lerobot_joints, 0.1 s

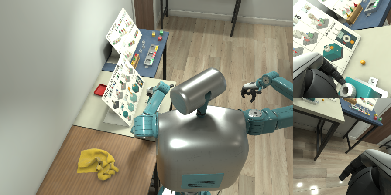R joints 76 84 -83 111 92 -56 -8, 390 -376 191, -21 -6 -98, 81 56 -21, 25, tips 15 19 124, 15 75 126, 6 43 74. L joints 29 10 -31 96 -14 -101 69, 506 205 92, 0 0 -100, -69 -72 0, 15, tips 15 -25 125, 15 -67 126, 7 -44 74. Torso joints 415. Base. Camera -577 188 1419, 64 3 -77, -1 -100 -6
{"right_j1.pos": 75.6, "right_j2.pos": 83.9, "right_j3.pos": -83.3, "right_j4.pos": 111.1, "right_j5.pos": 91.8, "right_j6.pos": -56.1, "right_j7.pos": -8.1, "right_grip.pos": 26, "right_thumb_x.pos": 14.6, "right_thumb_y.pos": 19.3, "right_thumb_z.pos": 124.1, "right_index_x.pos": 15.1, "right_index_y.pos": 74.7, "right_index_z.pos": 125.5, "right_middle_x.pos": 5.8, "right_middle_y.pos": 43.1, "right_middle_z.pos": 74.2, "left_j1.pos": 29.1, "left_j2.pos": 10.5, "left_j3.pos": -30.7, "left_j4.pos": 95.5, "left_j5.pos": -14.1, "left_j6.pos": -101.4, "left_j7.pos": 68.9, "left_grip.pos": 16, "left_thumb_x.pos": 14.9, "left_thumb_y.pos": -25.1, "left_thumb_z.pos": 124.5, "left_index_x.pos": 14.6, "left_index_y.pos": -66.9, "left_index_z.pos": 126.1, "left_middle_x.pos": 6.6, "left_middle_y.pos": -43.5, "left_middle_z.pos": 74.2, "t1.pos": 415.1, "forward.pos": 0.0, "left.pos": 0.0, "turn_left.pos": 0.0}

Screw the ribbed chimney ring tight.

{"right_j1.pos": 75.6, "right_j2.pos": 83.9, "right_j3.pos": -83.3, "right_j4.pos": 111.2, "right_j5.pos": 91.8, "right_j6.pos": -56.1, "right_j7.pos": -8.0, "right_grip.pos": 25, "right_thumb_x.pos": 14.6, "right_thumb_y.pos": 19.4, "right_thumb_z.pos": 124.1, "right_index_x.pos": 15.0, "right_index_y.pos": 74.3, "right_index_z.pos": 125.5, "right_middle_x.pos": 5.7, "right_middle_y.pos": 43.4, "right_middle_z.pos": 73.8, "left_j1.pos": 26.4, "left_j2.pos": 18.0, "left_j3.pos": -30.8, "left_j4.pos": 101.8, "left_j5.pos": -3.0, "left_j6.pos": -91.0, "left_j7.pos": 54.7, "left_grip.pos": 0, "left_thumb_x.pos": 15.9, "left_thumb_y.pos": -34.1, "left_thumb_z.pos": 122.6, "left_index_x.pos": 16.6, "left_index_y.pos": -56.9, "left_index_z.pos": 123.1, "left_middle_x.pos": 6.6, "left_middle_y.pos": -43.5, "left_middle_z.pos": 71.2, "t1.pos": 415.1, "forward.pos": 0.1, "left.pos": 0.0, "turn_left.pos": 0.0}
